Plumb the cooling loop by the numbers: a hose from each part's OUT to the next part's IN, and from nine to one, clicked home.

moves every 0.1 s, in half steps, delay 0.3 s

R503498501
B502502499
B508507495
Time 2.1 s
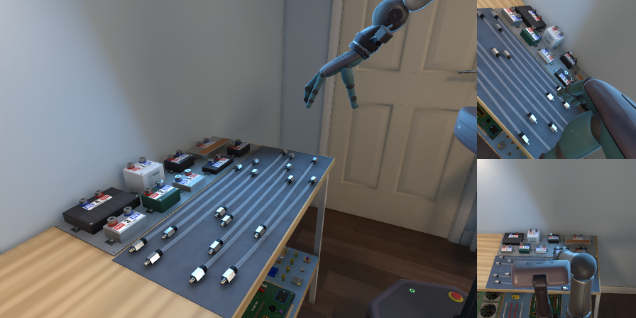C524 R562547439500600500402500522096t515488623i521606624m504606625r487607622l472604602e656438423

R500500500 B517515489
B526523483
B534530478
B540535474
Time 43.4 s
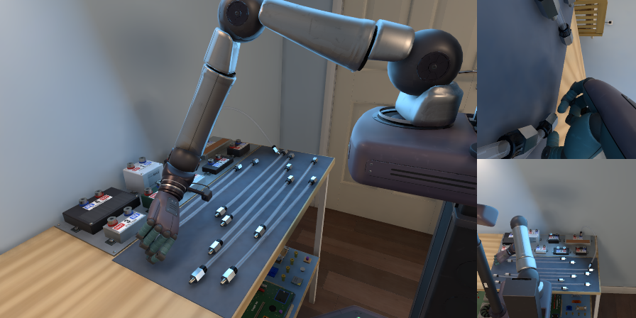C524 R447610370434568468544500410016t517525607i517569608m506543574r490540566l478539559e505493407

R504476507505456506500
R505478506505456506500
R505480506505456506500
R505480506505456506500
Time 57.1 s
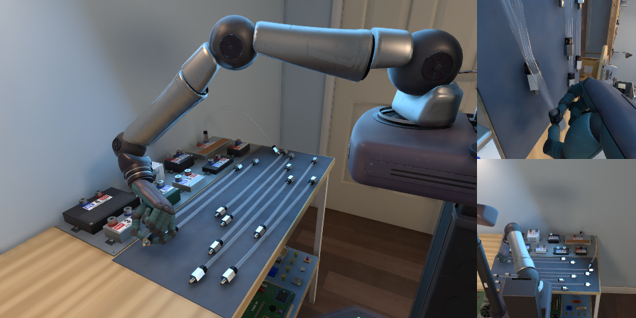C524 R449606373475572435597512477006t519532606i519561608m507545563r490543556l478542551e500506397

R589408446
R599414445t500512493i502487493
R605418445t500515491i503485491e558382465
R608420448t500517489i503483489e563390465
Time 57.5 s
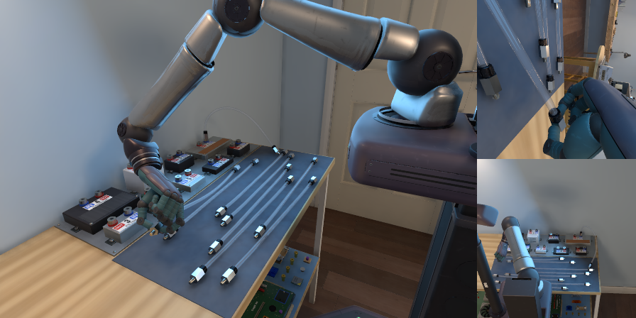C524 R457594367475571435597513477006t519532606i519561608m507545563r490543556l478542551e503491395

R611420451t501520487i505480487
R613422457t501522485i505478485
R616422466t502523484i505478484
R617422475t501521486i505480486
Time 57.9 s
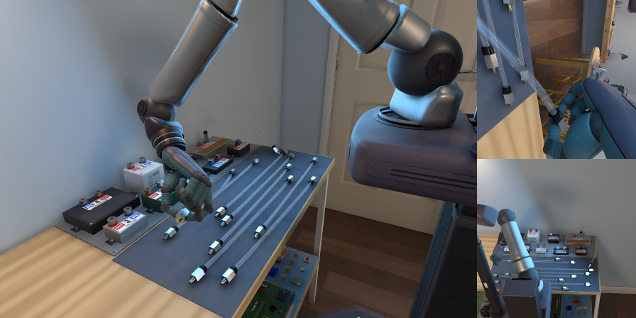C524 R475580358475572435597513478006t518532606i518561608m507545563r490543556l478542551e513470389

R613422498t501523484i505477484
R607424529
R590432567499500501500
R567446601501502504500
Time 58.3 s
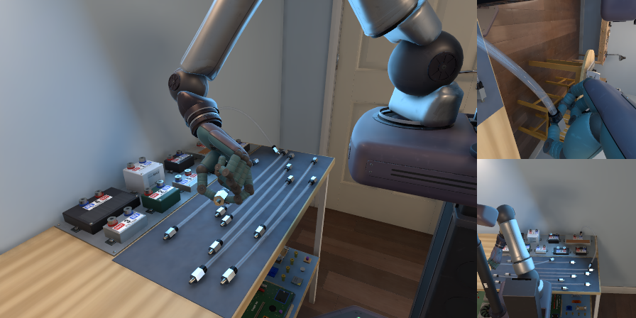C524 R494566352475572435597513477006t519532607i518561608m507545563r490543556l478542551e527453386

R544462623502504511500
R525476635505508520500
R512488639506512527500
R503496640512514530500t501521485i505478485
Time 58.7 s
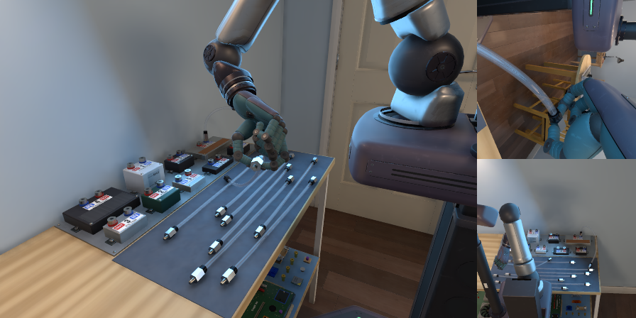C524 R508555364473571435596515477006t519532607i518561608m507545563r490543556l478542551e543441389

R494504640515516530500
R487508638518516527500t501523484i505477484
R480514637520518525500
R476516635525516521500
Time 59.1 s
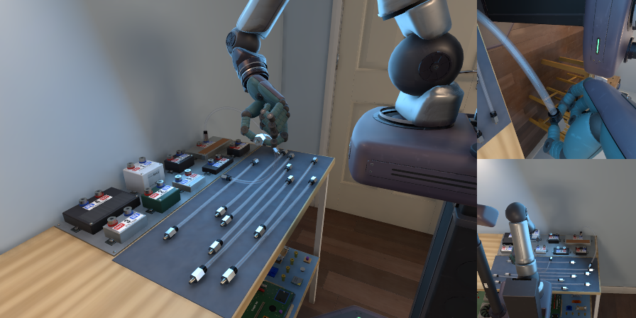C524 R509553387458568440591530471006t519533607i518561608m507545563r490543556l478542551e550438395

R472520631528516518500
R469520631532514514500
R466524628534514510500
R463524628538514505500
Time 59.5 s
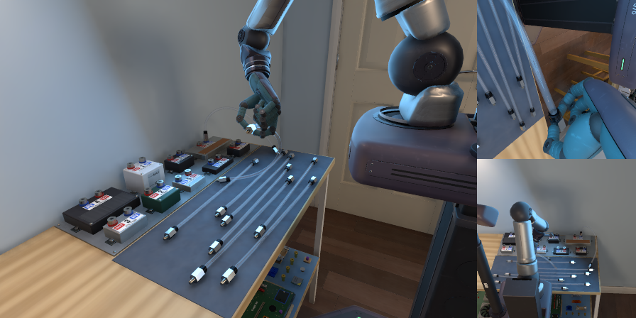C524 R505556411443568453582546467006t519533607i518561608m507545563r490543556l478542551e551438400

R459526626540512501500
R458528625544508497500
R455528619546506493500
R454530615547504489500
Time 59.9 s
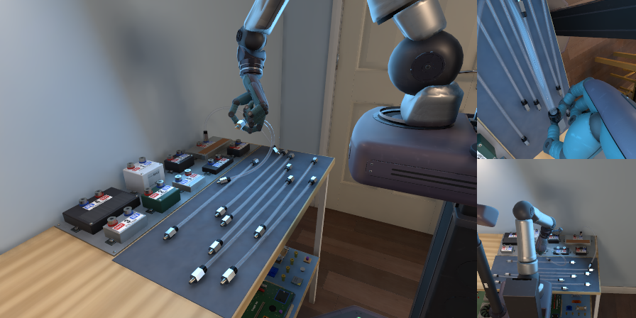C524 R498560434437572472577557471006t519533607i518561608m507545563r490543556l478542551e546441404

R455528608549502487500
R456530602547498486500
R459528596549496485500
R459528591547494483500
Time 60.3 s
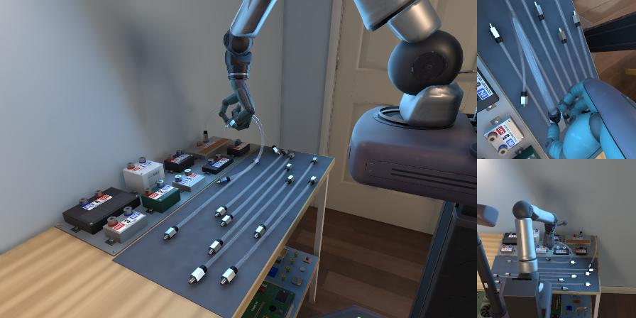C524 R491566455439579493579559484006t519533607i518561608m507545563r490543556l478542551e537447406

R460528586547492483500
R461530584546490482500
R461530581546490482500
R461532578545488480500
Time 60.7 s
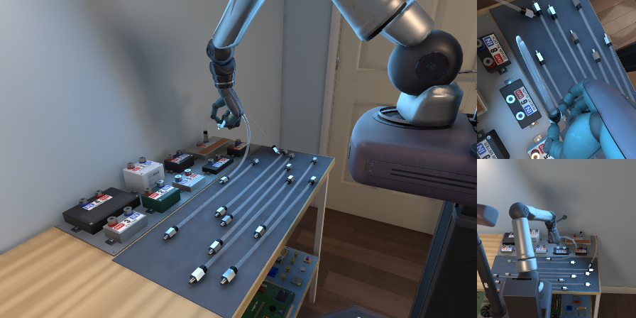C524 R484571473447584514585553502006t519533607i518561608m507545563r490543556l478542551e525456404

R462532577545488480500
R464532575543486482500
R465532574543484482500
R465534574543484482500t500523483
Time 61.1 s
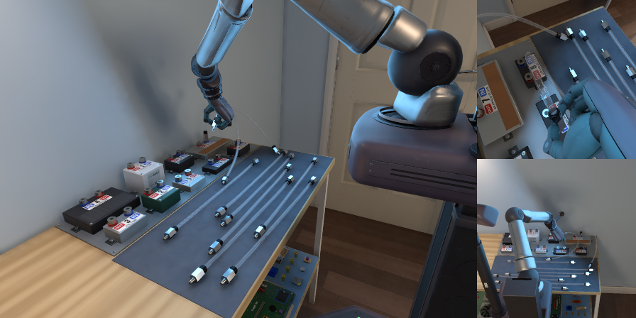C524 R477576488455583533589541520006t519533607i518561608m507545563r490543556l478542551e513471400

R465536574543482482500
R465538574542482480500
R467542572540482481500
R467546572536482483500
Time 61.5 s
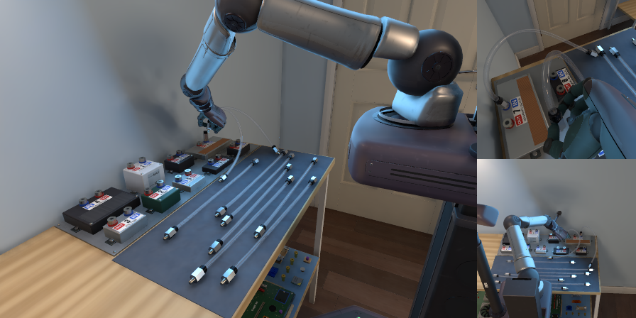C524 R471582501460578549590523537006t519533607i518561608m507545563r490543556l478542551e504489397

R470548567529486487500
R474548557
R480540540
R491524522
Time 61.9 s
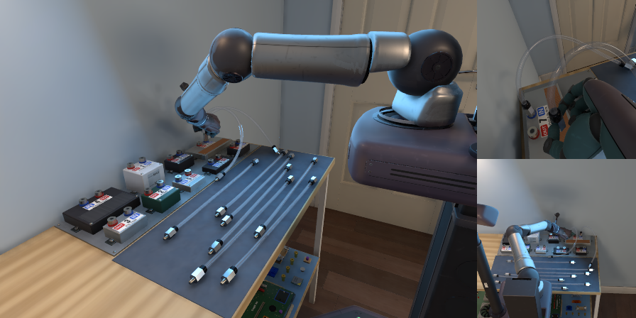C524 R464589514462570561587503549006t519533607i518561608m507545563r490543556l478542551e500512398

R500508508500498500500t499519486i504480486m500500499l500500499
Rt498515489i503483489m500500498r500501498l500501498
Rt497510492i502487492
Rt498508494i501489494r500500499
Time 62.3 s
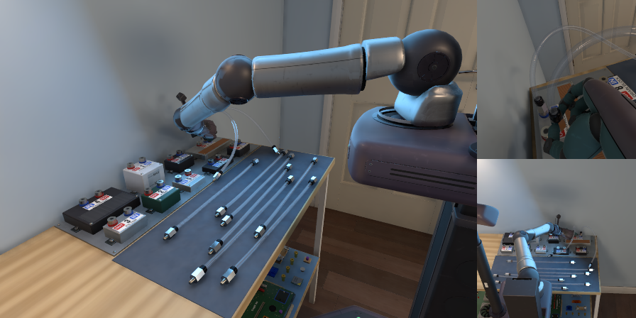C524 R461595521463567564586499551005t519533607i518561608m507545563r490543556l478542551e501524406

Rm500500501r499500501l500500501
hold
hold
R500500503
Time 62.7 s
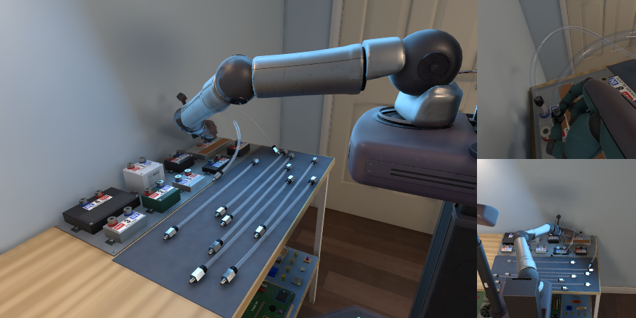C524 R461595521462567563585499552005t515533606i518562608m507545561r490544554l478543549e501524406

R493504512496500498500
R485508525492500497500
R482510533489500497500t502507495i501488493r500499500l501499500
R483510535489500497500
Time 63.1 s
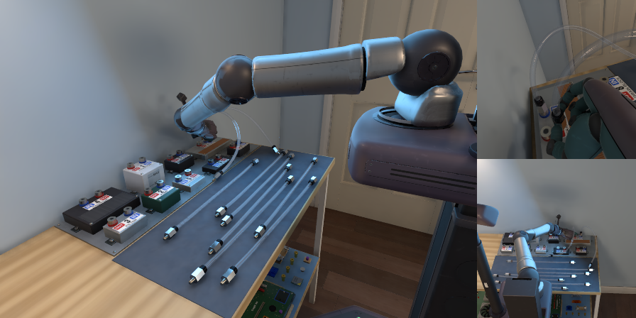C524 R461595521462567563585499552005t515533605i519562608m507545562r489544555l477543551e501524406

R488512525490500498500t502510494i502486491
R492510515t501508495i502488493
R498506507
hold
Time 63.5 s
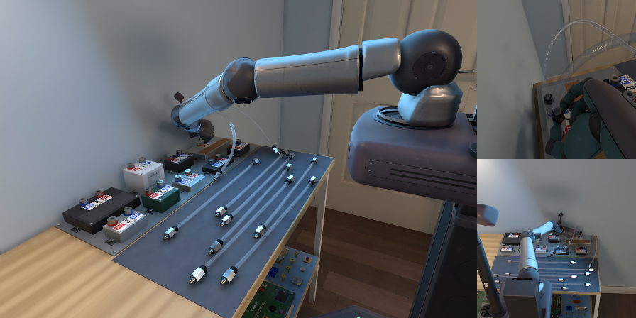C524 R457598526464572559586500552006t516533606i518562608m507545562r489543556l478542551e504527415

hold
hold
R503500500
R504504499
